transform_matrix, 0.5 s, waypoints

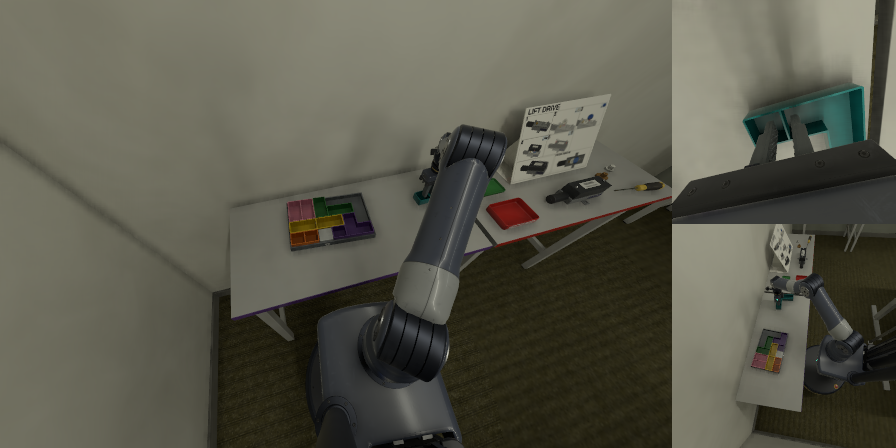R 583 -311 38, -1 0 -100, 21 -98 0, 21. Base. Camera 13 143 712, 57 -8 -82, -13 -99 0
matrix: 0.977 0.211 -0.006 0.583 0.211 -0.977 0.001 -0.311 -0.006 -0.002 -1.000 0.038; gripper: 0.021
base: 0.000 0.000 0.000

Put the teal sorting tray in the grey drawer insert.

matrix: 0.977 0.211 -0.004 0.584 0.211 -0.977 0.000 -0.311 -0.004 -0.001 -1.000 0.022
